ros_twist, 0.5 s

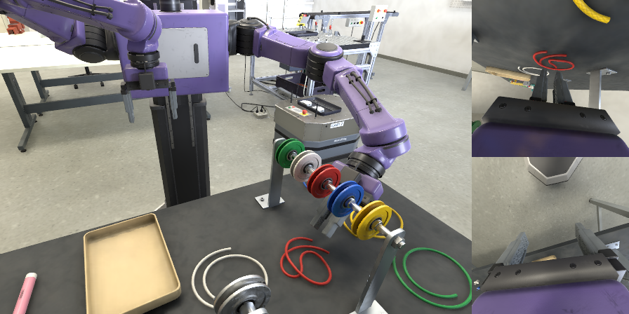R 349 -82 965, 0 0 -100, 0 100 0, 94. L 707 215 856, 31 -68 -66, 91 42 0, 16. Camera 1030 -42 1242, -82 21 -52, 25 97 1

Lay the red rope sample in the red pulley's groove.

right_twist: {linear: {x: 0.000, y: 0.000, z: 0.000}, angular: {x: 0.00, y: 0.00, z: 0.00}}
right_gripper: {position: 0.094}
left_twist: {linear: {x: 0.010, y: -0.021, z: -0.019}, angular: {x: 0.00, y: 0.00, z: 0.00}}
left_gripper: {position: 0.016}
